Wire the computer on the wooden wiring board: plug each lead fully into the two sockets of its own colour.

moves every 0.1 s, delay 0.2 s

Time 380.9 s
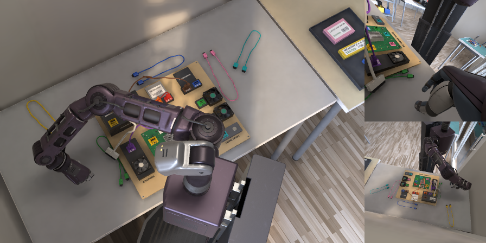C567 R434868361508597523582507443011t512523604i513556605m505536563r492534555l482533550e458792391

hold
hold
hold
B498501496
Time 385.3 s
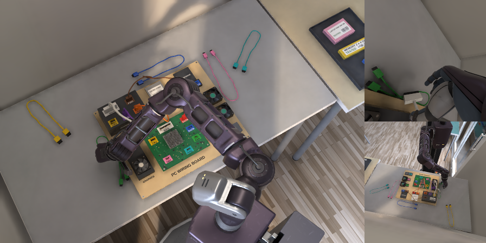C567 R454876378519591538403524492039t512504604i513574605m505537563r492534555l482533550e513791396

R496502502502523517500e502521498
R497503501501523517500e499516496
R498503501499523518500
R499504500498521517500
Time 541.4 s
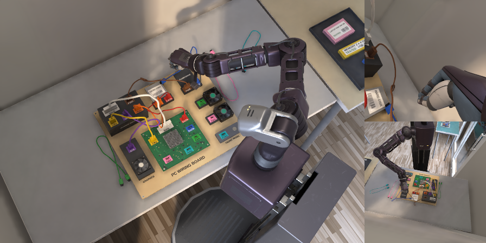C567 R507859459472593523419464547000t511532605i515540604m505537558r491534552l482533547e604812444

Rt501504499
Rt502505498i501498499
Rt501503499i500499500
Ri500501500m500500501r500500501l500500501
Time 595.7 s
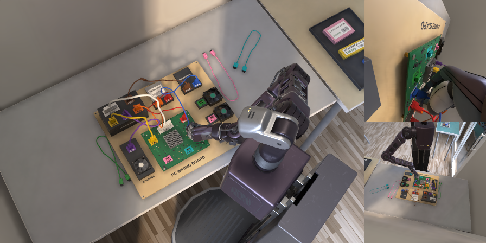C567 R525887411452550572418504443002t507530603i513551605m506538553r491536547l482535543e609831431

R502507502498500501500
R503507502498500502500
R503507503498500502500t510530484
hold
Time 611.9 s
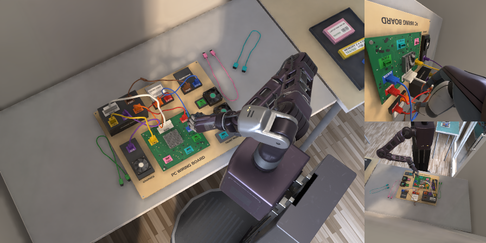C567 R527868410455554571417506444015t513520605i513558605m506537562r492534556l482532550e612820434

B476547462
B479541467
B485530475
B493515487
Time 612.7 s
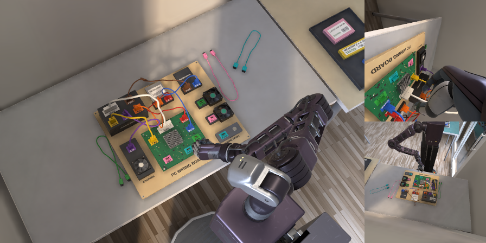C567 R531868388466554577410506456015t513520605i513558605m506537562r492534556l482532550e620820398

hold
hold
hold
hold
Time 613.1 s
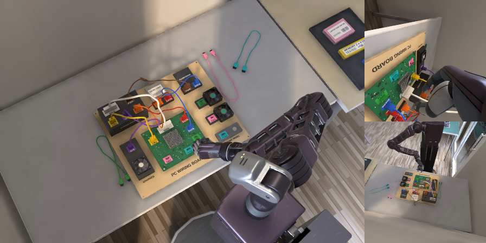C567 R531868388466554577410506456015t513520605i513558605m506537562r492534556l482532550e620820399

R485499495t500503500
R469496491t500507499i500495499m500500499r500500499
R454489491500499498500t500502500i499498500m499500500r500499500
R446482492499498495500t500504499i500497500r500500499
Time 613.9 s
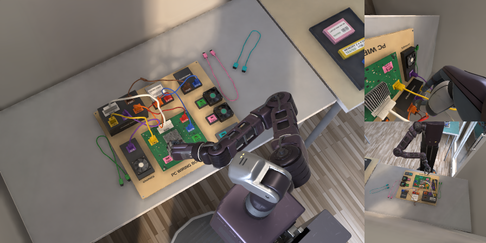C567 R506860384468558575412512453010t513524604i513556605m505537562r492534556l482532550e595828403

R445481485481500485500e432467505
R450487484477501484500r500500499e439457503
R458493484474502485500e452458500
R464496486473503487500e465473495
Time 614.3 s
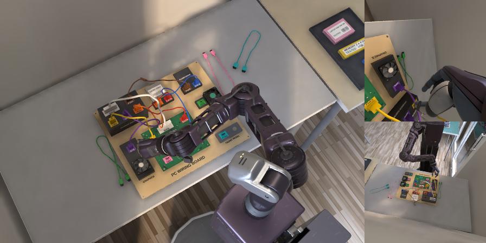C567 R481852377483581557416519449012t512522604i513557606m506537562r492534556l482532550e559815406

R469501487472504489500e473493489
R472504488472506490500e478504486
R475507490472507491500
R478510492473508492500
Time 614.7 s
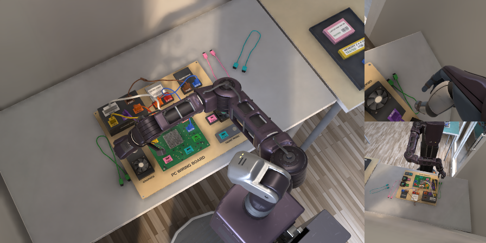C567 R467852371502598521416513448012t513522604i513557606m506537562r492534555l482532550e546809402

R482515495473510493500
R486521496474512494500
R491531498475513494500
R496541500477514494500
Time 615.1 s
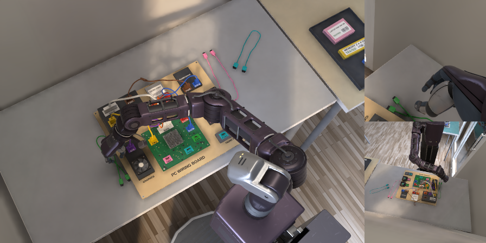C567 R460858368513597481410504457012t513522604i513557606m506537562r492534555l482532550e540815395

R501547501482512496500
R504549502488509497500
R503542501494505499500
R501531499
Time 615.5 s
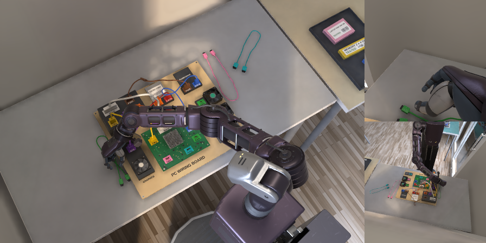C567 R459876367514587453404500472012t513522604i513557606m506537562r492534555l482532550e539827387

R500517499500500500500
hold
hold
hold
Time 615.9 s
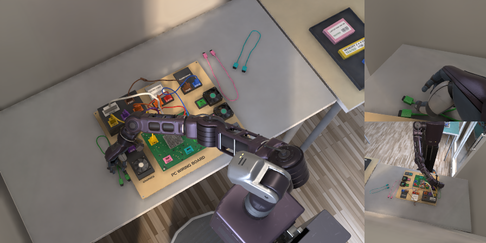C567 R459885367514586451404500473012t513522604i513557606m506537562r492534555l482532550e537829382

hold
hold
R500499500
hold
R501499499
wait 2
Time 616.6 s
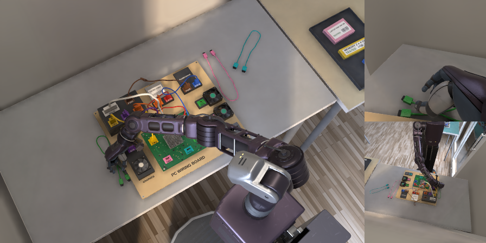C567 R459885367513586451404500473012t513522604i513557606m506537562r492534555l482532550e537829382

R501502494
R503504488
R505507482
R506510479
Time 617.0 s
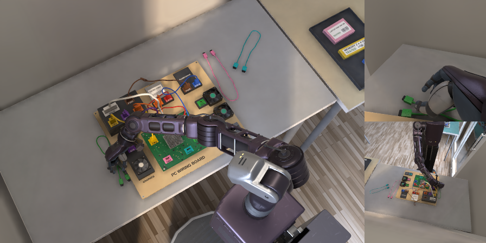C567 R460885366514586451404500473012t513522604i513557606m506537562r492534555l482532550e539831383

R505513480e506508498
R504516484
R503515490
R501512496
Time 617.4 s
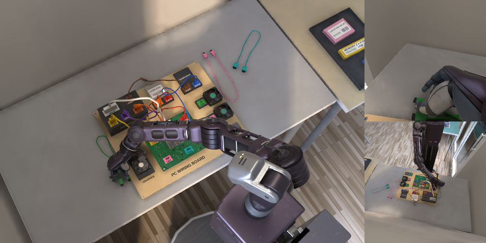C567 R462889359514586451404500473012t513522604i513557606m506537562r492534555l482532550e541834382

R500507501
R499503504
R498500506
R498500506
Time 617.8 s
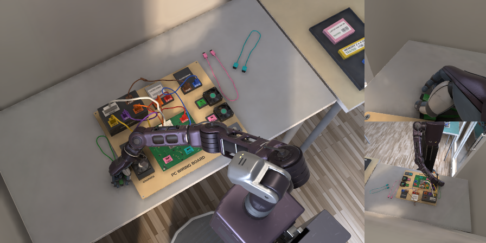C567 R463894357514586451404500473012t513522604i513557606m506537562r492534555l482532550e540835379

R498500506
R498500506
R499500504t499499501
Rt499498501
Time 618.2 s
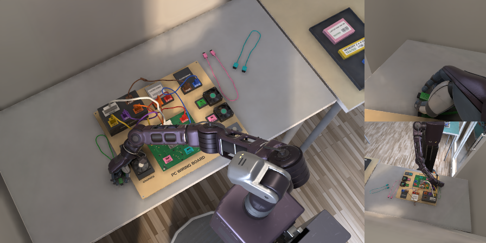C567 R462894360514586451404500473011t513523604i513557606m506537562r492534555l482532550e539834379

hold
hold
R499496502500498500500t498497500
R498493503500496500500e492490503
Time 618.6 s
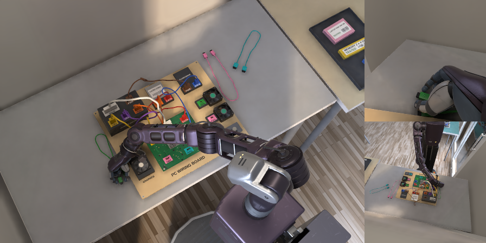C567 R461894361514586451404500473011t514523605i513557606m506537562r492534555l482532550e538834378

R498495504500494500500e485486498
R498499503500493500500
R499503501500495500500
R500505500t499497500
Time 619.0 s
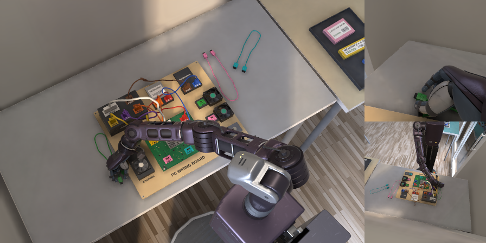C567 R461893362517586452406500466011t513523604i513557606m506537562r492534555l482532550e532829377

hold
R500502500
hold
hold
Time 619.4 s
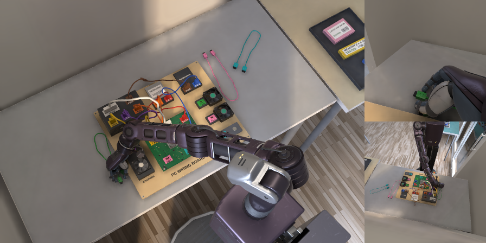C567 R461894363518586453407500464012t513523604i513557606m506537562r492534555l482532550e529828373

hold
Rt499503501i500494500
Rt500504501
Rt500504500i500494500
Rt500507500i501493500
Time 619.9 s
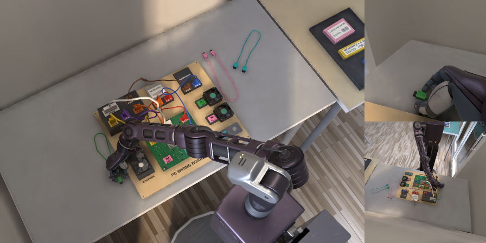C567 R460894363518586453407500464010t513523605i513554606m506537562r492534555l482532550e528827372

Rt499507500i500494500
Rt499503499
Rt500509496i502491496m500500499
Rt501517493i503483492m500500497r500500498l501500498
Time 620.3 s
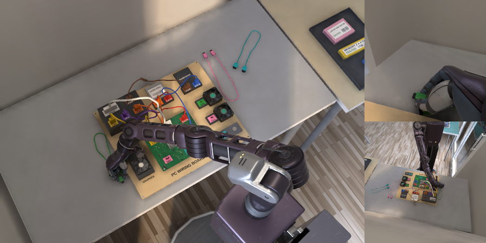C567 R461894363518586453407500464005t514525606i513549606m506537562r492534555l482532550e528827372

R500500499i503485493
R500496499t500511497i502491497m500500497r500500497
R500493500m500500497l501500498
R501489500t500510497r500500498e511499518
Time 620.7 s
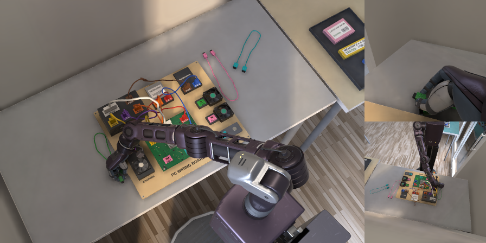C567 R460894363518586453407500464003t514527604i514548605m506537560r492534554l483533548e529828373

R501486499m500500497r500500498l500500498
R501490499
Rt501510497i501490496m500500497r500500498l500500498
hold
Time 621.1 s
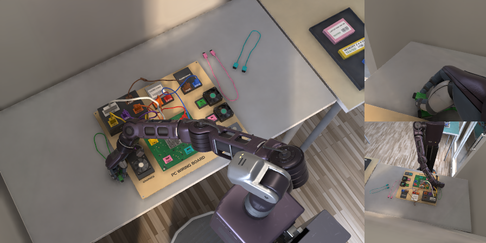C567 R461890363518586453407500464003t513527604i514549606m506537557r492534552l483533546e532827379

Rm500500498r500500498l500501498
R500497498
R499486495502500501500
R500475493504500502500m500501499r500501499l500501499
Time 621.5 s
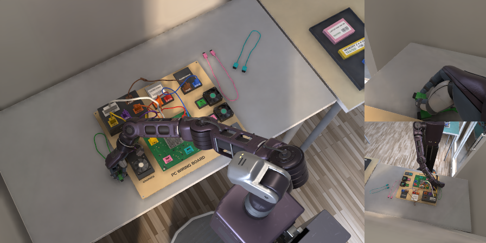C567 R461889363518586453407500464003t513527604i514549605m506537554r492533550l482533544e533827380

R505469492509500505500
R512467491513500508500t502512497i502489496
R518470492516500510500t502514496i502486495r499501499l500501500e527475537
R522476493517499510500t502516495i502484494
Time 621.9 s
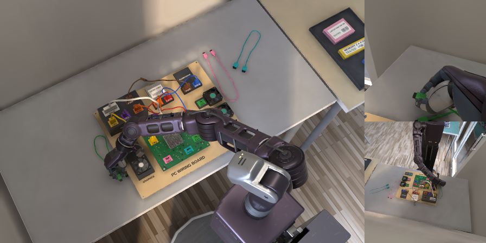C567 R461881361515590459407499464004t513527604i514549605m506538553r492534548l482534543e539825388

R524482495516499510500t502518493i503482492
R525487498516499510500t502520492i504480491r500501499
R527491502517499510500i504479491
R527494504517500510500t502520492
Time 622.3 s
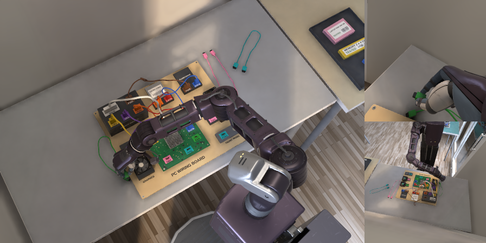C567 R469871360501598481407494463003t514527604i513548606m506538553r491535547l482535543e549815402

R527496506517500510500
R527498508517500510500
R528501509517500510500
R528502511518500510500
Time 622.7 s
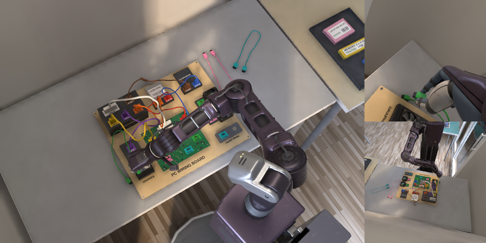C567 R481868363485598508409489460003t514528604i513549606m506538553r492536547l482535543e564817407

R529502513518500510500t502517494i504481491
R529503513518500510500t501516494i503482492
R530504514517499510500t501517493i504481491
R530505515517499510500t501520492i504479490e541508495
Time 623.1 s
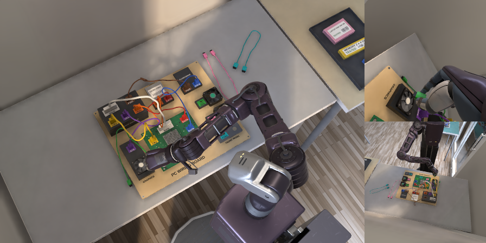C567 R491869368472592529410486458003t514528604i513549606m506538553r492536547l482535543e576821407

R531505517518500510500t501515495i500485493e543506494
R532505519518500510500t501510498i501491497r500501500e545504491
R533505521518500510500t502511497i502490496e547500489
R534507524517500511500t502510497i502491497e548496487
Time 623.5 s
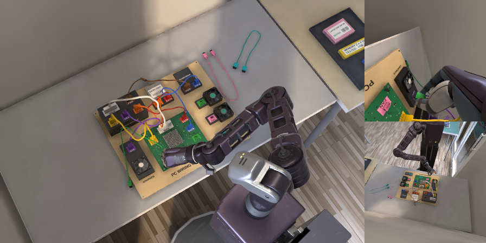C567 R504870376460576550413484454003t513527604i513548605m506538553r492536547l482535543e593825405

R536509529516500510500t502511496i502489496e546491487
R538511533515500508500t501511497e543487488
R535514532510500505500t500510497i501490496e532486491
R529517530i501490497
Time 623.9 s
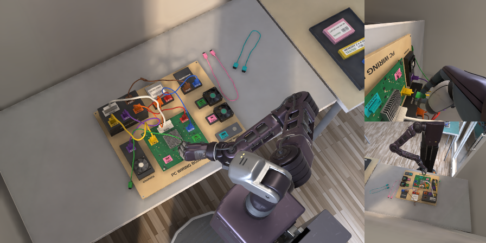C567 R518872387450556566415483450004t514527604i514548605m506538553r492537547l482535543e613823401

R517520522502500501500
R506521513
R501514505
R499505501
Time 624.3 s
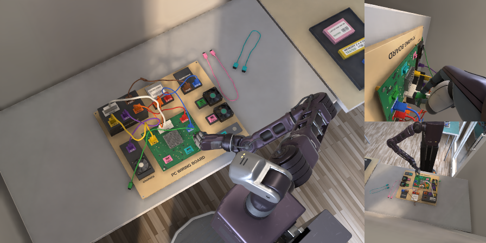C567 R530879399447547571416484448004t514527604i513549606m506538553r492537547l482535543e623819398

hold
hold
hold
hold
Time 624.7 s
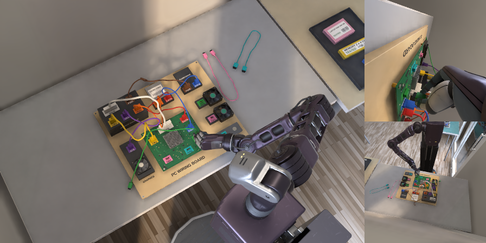C567 R531883401447547571416484448004t514527604i513549606m506538553r492537547l482535543e622821397

R499500499
hold
R499500499
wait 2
R499503500499500499500
R499506500
R499506499
